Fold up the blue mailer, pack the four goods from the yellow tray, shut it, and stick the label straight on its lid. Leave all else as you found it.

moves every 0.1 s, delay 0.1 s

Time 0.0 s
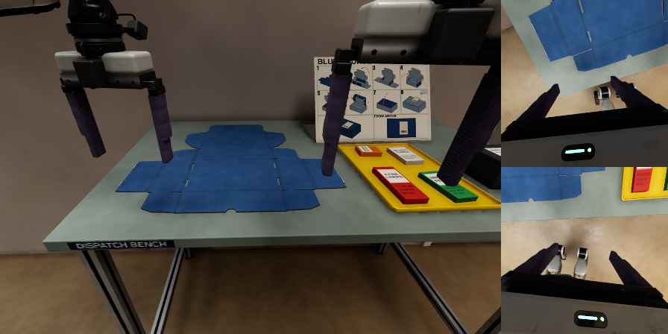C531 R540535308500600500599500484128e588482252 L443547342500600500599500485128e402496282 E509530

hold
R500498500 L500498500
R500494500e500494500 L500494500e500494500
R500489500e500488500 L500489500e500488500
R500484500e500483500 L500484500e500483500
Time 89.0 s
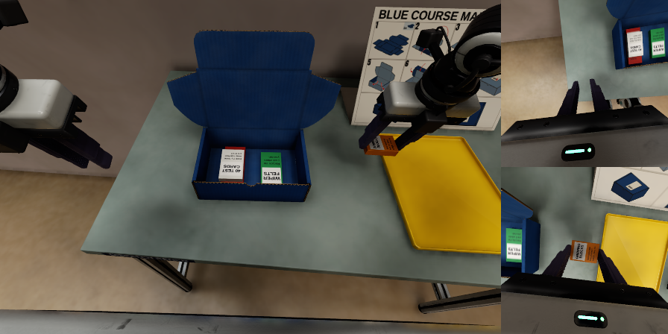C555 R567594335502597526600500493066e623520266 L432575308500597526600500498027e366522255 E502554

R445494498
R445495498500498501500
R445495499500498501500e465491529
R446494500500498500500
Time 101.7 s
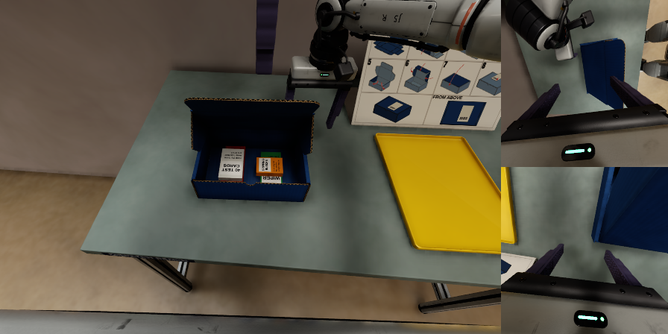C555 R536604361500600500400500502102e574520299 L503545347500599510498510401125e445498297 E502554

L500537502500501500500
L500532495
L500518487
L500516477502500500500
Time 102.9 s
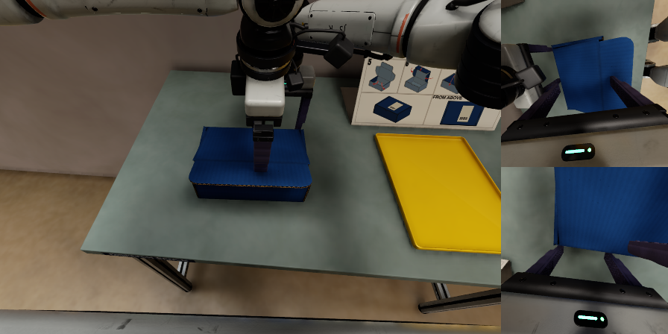C554 R515607358500600500400500502102e560523301 L503581326501598520497520402125e429511301 E502554

L500536494503501500500e500513503
L499529497505500500500
L499521499507500500500
L500516499507500500500
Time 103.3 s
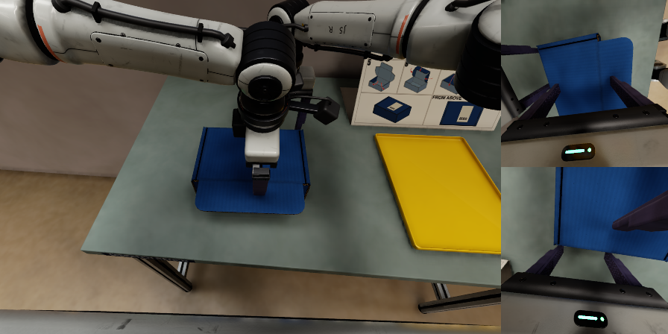C555 R515607358500600500400500502102e560523301 L503596324501596527497527404125e428516302 E502554

R500500500 L500516499507500500500
L500520499507500500500
L499520499508500500500
L499518499507500500500
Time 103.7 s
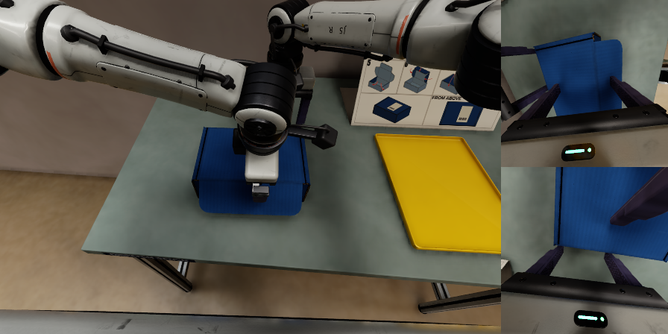C554 R515607358500600500400500502102e560523301 L503600322502594535497535406125e429518303 E502554

L499515496506500500500
L499509491
L498506486
L498501484499500500500e504497499
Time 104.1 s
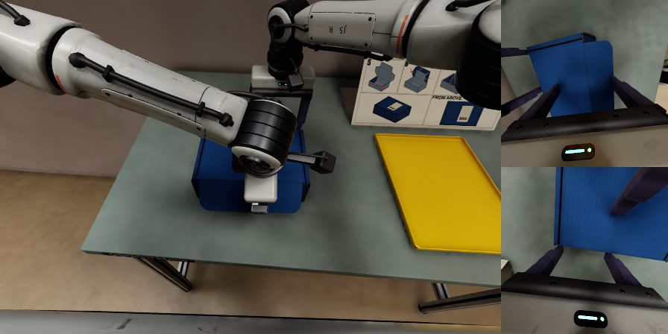C555 R515607358500600500400500502102e560523301 L503604318502592539497540408125e431520303 E502554

L499497487497500500500
L500497498502500500500
L501499509508500500500
L501498514510500500500
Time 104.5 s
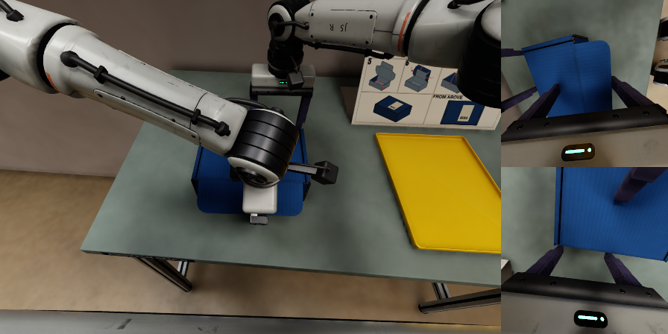C555 R515606358500600500400500502102e561522301 L503603315502591541497541409126e431518303 E502554

L500495514510500500500
L500490513507499500500
L500485513503499500492
L500482514499500500500
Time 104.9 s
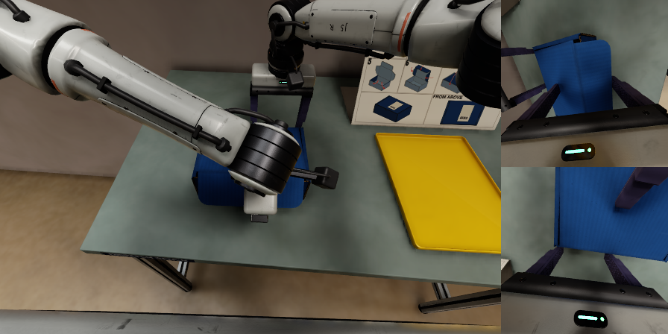C555 R515606359500600501400500503102e561522301 L503601319502587550497550413126e433517303 E502554

L500481514495500500479
L500483515492500500500
L500485515490500500500
L500491517489500500500
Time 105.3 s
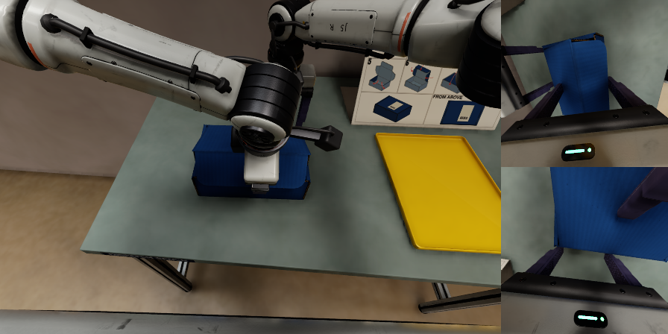C555 R515606359500600501400500503102e561522301 L503594324502591540497540409106e430514302 E502554

L501496519488500500500
L501502518489500500500
L501506516491500500500
L500506510491500500500
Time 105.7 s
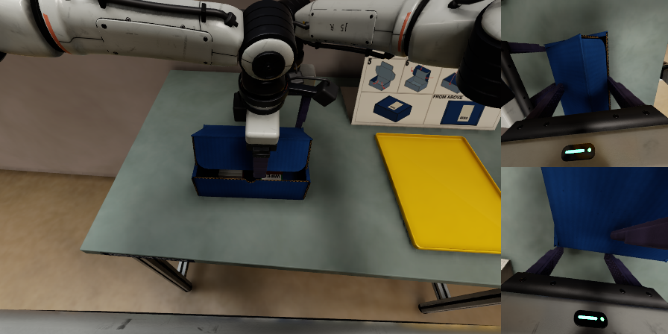C555 R515606359500600501400500503102e561522301 L503593330501597525497525403106e429516302 E502554

L500504504490500500500e507505502
L500506499491500500500
R500501498 L500509494492500500500
R503499502 L500511490491500500500
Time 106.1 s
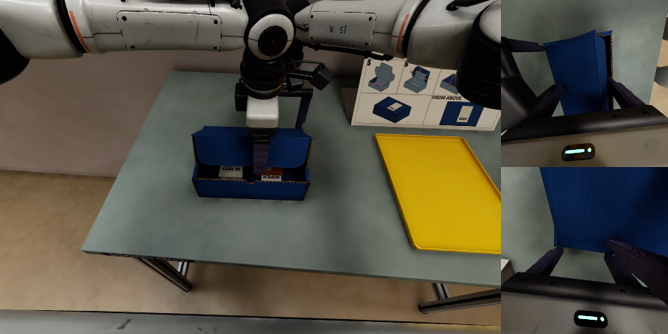C554 R515607359500600501400500503102e560523301 L503595333501599511497511401107e431519303 E502554

R507496506 L500513490489500501516
R510491506 L499513488487500501500
R511487504 L499512487487500501518
R512484502 L499512488487500501500
